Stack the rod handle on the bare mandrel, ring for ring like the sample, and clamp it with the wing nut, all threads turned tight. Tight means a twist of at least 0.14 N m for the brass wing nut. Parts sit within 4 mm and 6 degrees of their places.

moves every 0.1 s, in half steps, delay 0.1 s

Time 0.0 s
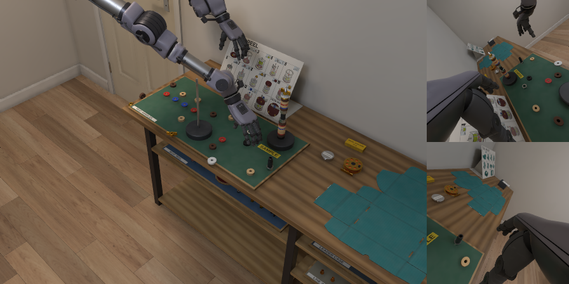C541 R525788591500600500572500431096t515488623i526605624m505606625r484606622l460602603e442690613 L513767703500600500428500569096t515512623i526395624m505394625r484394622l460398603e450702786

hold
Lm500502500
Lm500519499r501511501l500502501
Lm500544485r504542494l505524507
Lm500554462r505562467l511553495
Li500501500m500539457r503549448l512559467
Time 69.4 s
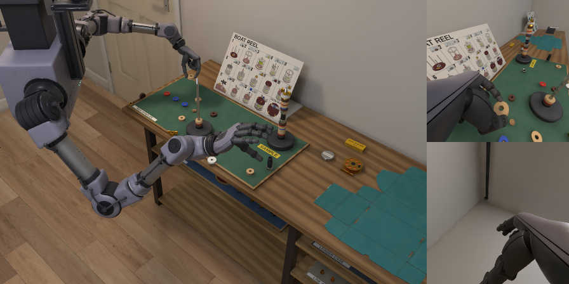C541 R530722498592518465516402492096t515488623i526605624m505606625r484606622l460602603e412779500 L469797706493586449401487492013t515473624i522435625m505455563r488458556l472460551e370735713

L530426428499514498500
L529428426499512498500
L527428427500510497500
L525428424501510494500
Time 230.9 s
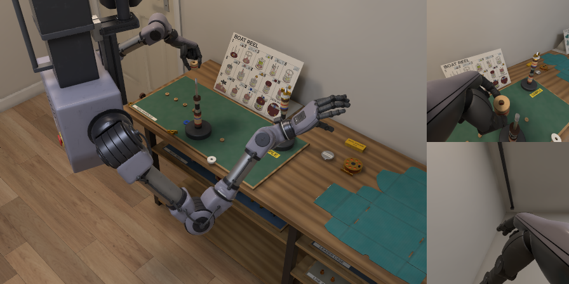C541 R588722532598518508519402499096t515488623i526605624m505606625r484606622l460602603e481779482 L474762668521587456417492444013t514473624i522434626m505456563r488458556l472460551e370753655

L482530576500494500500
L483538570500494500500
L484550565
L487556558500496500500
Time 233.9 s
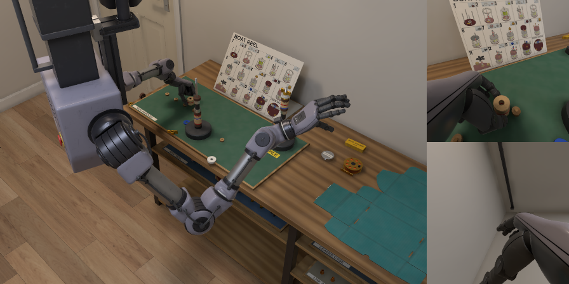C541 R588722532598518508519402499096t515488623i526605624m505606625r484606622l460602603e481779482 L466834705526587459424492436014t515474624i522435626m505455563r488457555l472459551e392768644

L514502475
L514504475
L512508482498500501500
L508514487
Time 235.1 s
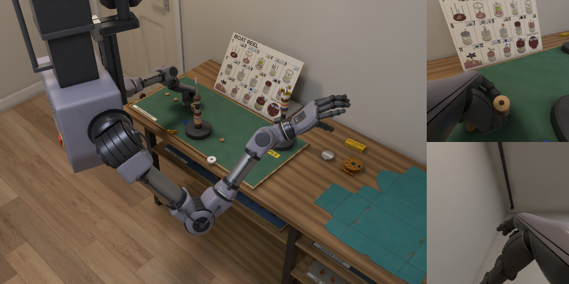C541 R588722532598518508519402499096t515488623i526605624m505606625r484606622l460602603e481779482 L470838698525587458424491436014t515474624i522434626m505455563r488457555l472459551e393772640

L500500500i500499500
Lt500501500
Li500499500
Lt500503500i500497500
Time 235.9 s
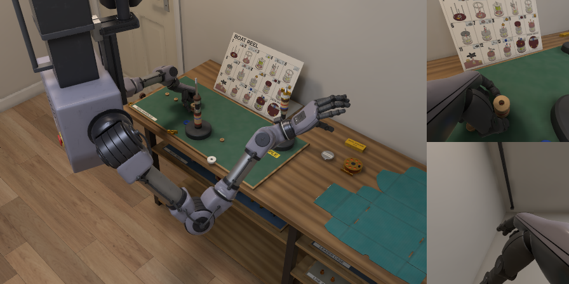C541 R588722532598518508519402499096t515488623i526605624m505606625r484606622l460602603e481779482 L469838698525587458424491436024t515480624i523427626m505456566r488458558l472461553e393772640

Lt500501500m500500505r500501505l500501503
Lr500501504l500500502
Lm500500502r500501503
hold
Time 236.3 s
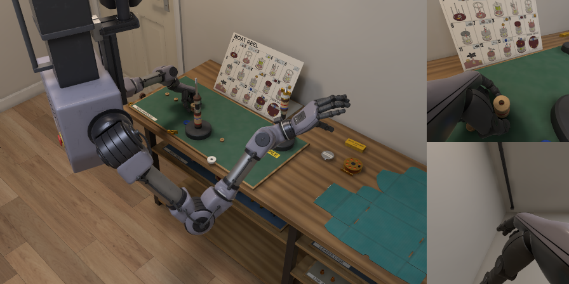C541 R588722532598518508519402499096t515488623i526605624m505606625r484606622l460602603e481779482 L469838698525587458424491436026t515482624i523425626m505457573r489459564l473463558e393772640

hold
L498488504t500501500i500499500
L493476507
L489460512t500501500
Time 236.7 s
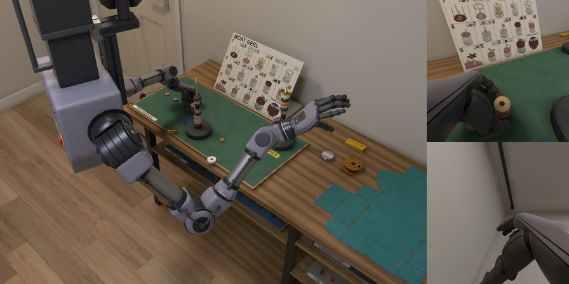C541 R588722532598518508519402500096t515488623i526605624m505606625r484606622l460602603e481779482 L469837698525587458424491436027t515483624i523424626m505457574r489460566l473463559e392772640

L486452512500502500500t500501500i500499500
L482452495499508498500
L478460472499516496500
L469484446499524496500
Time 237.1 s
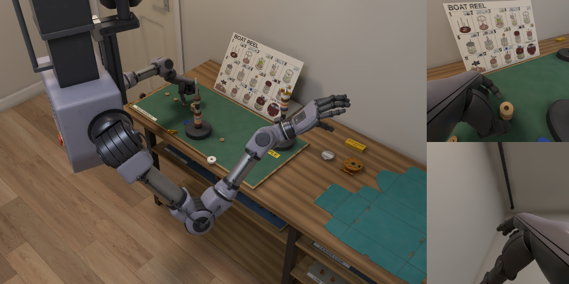C541 R588722532598518508519402499096t515488623i526605624m505606625r484606622l460602603e481779482 L466827699524587457421492439028t515483624i523423626m505457574r489460566l473463559e385770643

L468502432499528496500
L471518435500524497500
L478526447500518497500
L483524465499512498500
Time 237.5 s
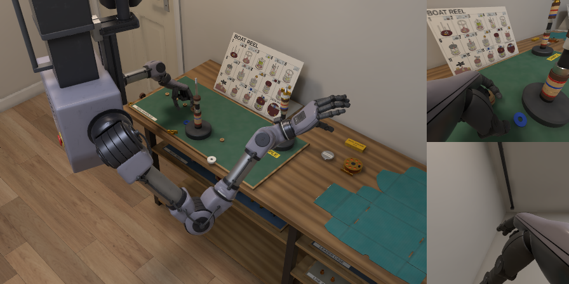C541 R588722532598518508519402500096t515488623i526605624m505606625r484606622l460602603e481779482 L459828685518587454412494453028t515484624i523423626m505457574r489460566l473463559e372770641

L491516480499508498500
L497506492
hold
hold
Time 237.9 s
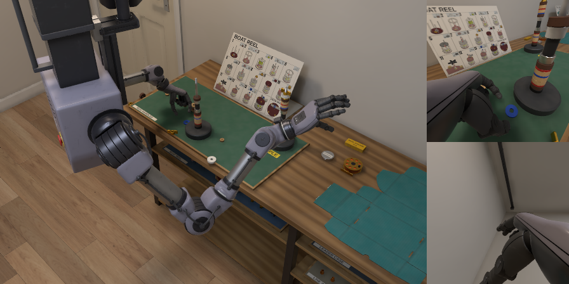C541 R588722532598518508519402499096t515488623i526605624m505606625r484606622l460602603e481779482 L457831681517587453410495458028t515484624i523423626m505457574r489460566l473463559e370771640

L502502496
L509504491501500502500
L516512481
L523518477
L518526480
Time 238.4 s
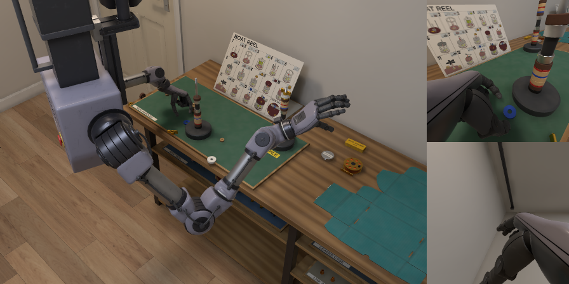C541 R588722532598518508519402499096t515488623i526605624m505606625r484606622l460602603e481779482 L459832680516587454410494458028t515484624i523423626m505457574r489460566l473463559e371772638

L512530486
L507528493
L503522498t500498500i500502500
L500516500t500496500i500504500
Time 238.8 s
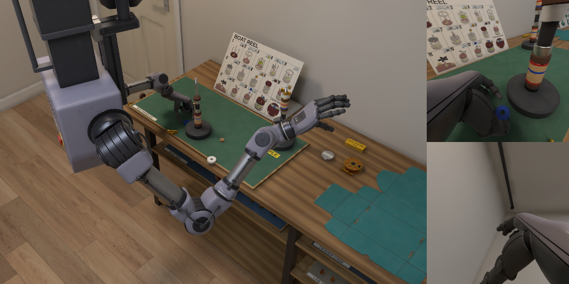C541 R588722532598518508519402499096t515488623i526605624m505606625r484606622l460602603e481779482 L462838676516587453410494458028t515484624i523423626m505457574r489460566l473463559e375776635

L500510500t500492499i499508499m500500498r500500498l500500499
L500506500t500499500i500501500m500500501r500501500l500500501
Lt499498500m500500501r500500501l500500501
Lt499497500i500502500r500500501
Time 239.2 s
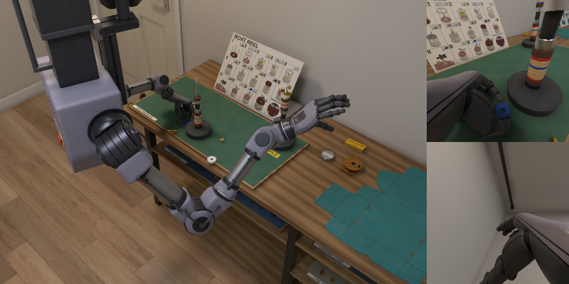C541 R588722532598518508519402499096t515488623i526605624m505606625r484606622l460602603e481779482 L462840677516587453410494458024t517482624i523429625m505457574r489460565l473463559e376776634

Lt499495500i500504500
hold
Lt499494500i500505500
Lt498493499i499504500
Li499504500
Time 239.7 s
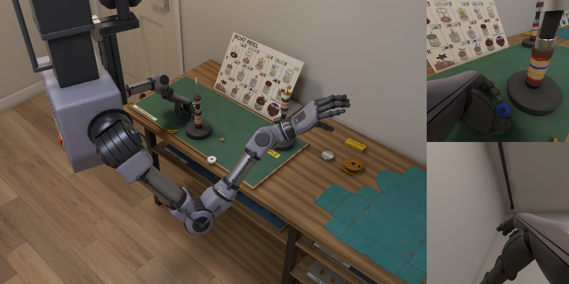C541 R588722532598518508519402499096t515488623i526605624m505606625r484606622l460602603e481779482 L462840677516587453410494458022t517482625i522433625m505457574r489460566l473463560e376776634

Li499505500
Lt499493500i500505500
Li500506500
Lt499493500i500506500
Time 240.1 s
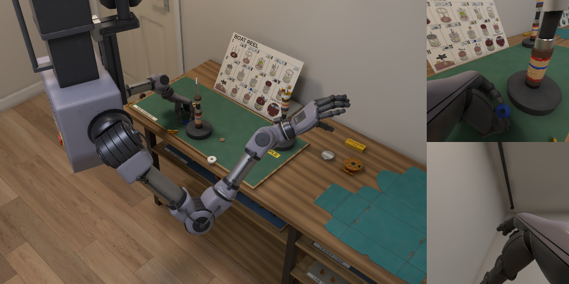C541 R588722532598518508519402499096t515488623i526605624m505606625r484606622l460602603e481779482 L462840677516587453410494458017t516480625i522438626m505457574r489460566l473463560e376776634

Lt498492499i500502500
Li500504498
Lt499489497i499507497m500500498r500500498l500500498
Lm500500497r500500497
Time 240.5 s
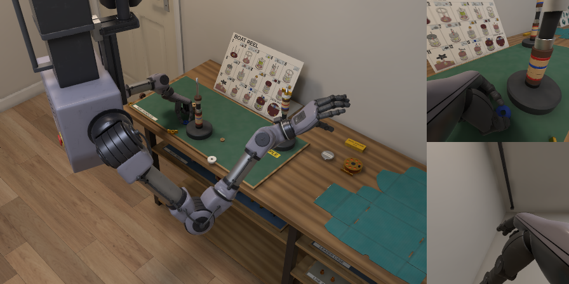C541 R588722532598518508519402499096t515488623i526605624m505606625r484606622l460602603e481779482 L462840677516587453410494458014t517478625i521442626m505457574r489460566l473463560e376776634

Lt499490498i500506499m500500497r500500497l500500497
Lt499493499i500505499m500500497r500500497
Lt499491499i500506498m500500497r500500497l500500498
Lt499490498i499507497m500500497l500500498
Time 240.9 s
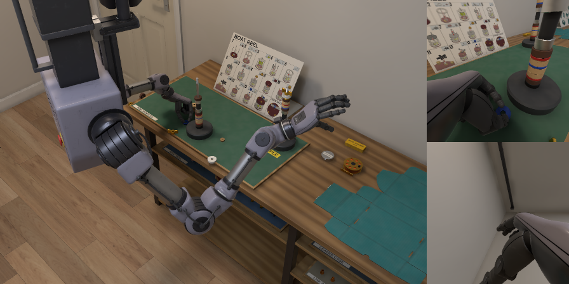C541 R588722532598518508519402499096t515488623i526605624m505606625r484606622l460602603e481779482 L462839677516587453410494458007t517473624i521446625m505457571r489460562l473463557e376776634

Lt499489497i499508496m500500497r500499498l500500498
L498502497
L496492498t499487497i499511496m500500497r500499498l500499498
L497472500
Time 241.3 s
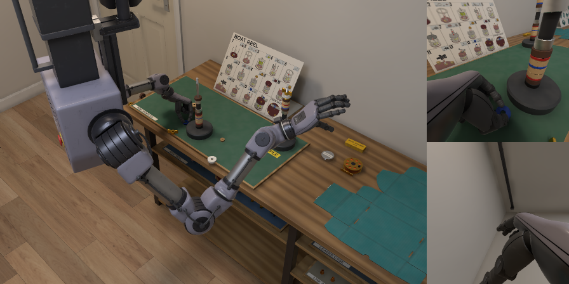C541 R588722532598518508519402499096t515488623i526605624m505606625r484606622l460602603e481779482 L462839677516587453410494458006t516472624i521445625m505456567r488459560l473463554e376776634

L498448501t501490497i499509496m500500497r500499497l500499498
L503426500t502495499i500505498m500499498
L507408500497498500500t502496499i500504498l500499499
L510402498t502494499i500506498l500499499
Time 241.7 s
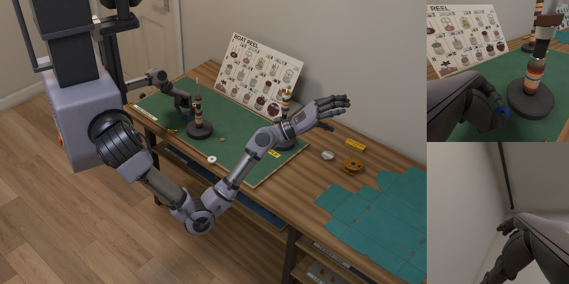C541 R588722532598518508519402499096t515488623i526605624m505606625r484606622l460602603e481779482 L462829676516587454410494458005t514471624i521445625m505456564r488458557l473461552e371773637

L512398496498498501500t501493498i499507497r500499500l500499499
L515396497498496501500t501491498i499508497
L517398496498496501500t501490497i499510496
L517396493498496501500t502488497i499511495m500499499
